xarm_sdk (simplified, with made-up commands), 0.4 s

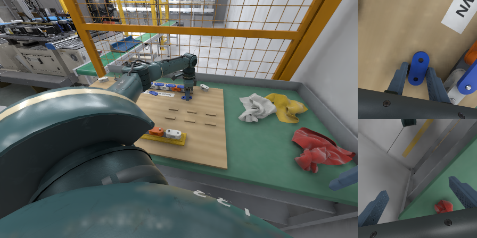R 394 -134 178, 0 0 -100, 0 100 0, 110. L 533 523 24, 0 1 -100, 62 78 0, 34. Base. Head 50 44. Camera 82 63 458, 46 55 -69, 77 -64 0
right.set_servo_cartesian([393.9, -134.4, 177.7, 180.0, -0.1, 179.9])
right.set_gripper_position(850)
left.set_servo_cartesian([532.5, 523.5, 24.1, 179.9, -0.4, 141.5])
left.set_gripper_position(263)
base.move(0.0, 0.0, 0.0)
head.move(50.1, 44.0)

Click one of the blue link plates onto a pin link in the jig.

right.set_servo_cartesian([393.9, -134.2, 177.7, 180.0, -0.1, 179.9])
left.set_servo_cartesian([532.5, 524.6, 25.1, 179.8, -0.5, 141.5])
left.set_gripper_position(1)
base.move(-0.1, 0.1, 0.0)
